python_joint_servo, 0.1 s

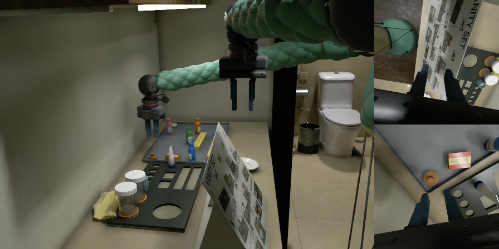R joints 61 57 -67 85 75 -86 -32, 837 -504 122, 0 1 -100, -83 55 0, 28. L joints 103 39 -96 128 100 -86 -16, 569 54 382, -1 0 -100, 97 -24 -1, 30. Torso joints 855. Base. Camera 740 921 620, -3 -95 -31, -100 5 -4
right.servo_j([1.064, 0.998, -1.174, 1.478, 1.308, -1.497, -0.550])
right.gripper.move(0.028)
left.servo_j([1.805, 0.678, -1.669, 2.232, 1.741, -1.501, -0.278])
left.gripper.move(0.030)
torso.move(0.855)
base.move(0.000, 0.000, 0.000)

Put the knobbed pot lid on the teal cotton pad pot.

right.servo_j([1.033, 0.979, -1.176, 1.423, 1.287, -1.454, -0.552])
left.servo_j([1.806, 0.679, -1.668, 2.233, 1.741, -1.501, -0.277])
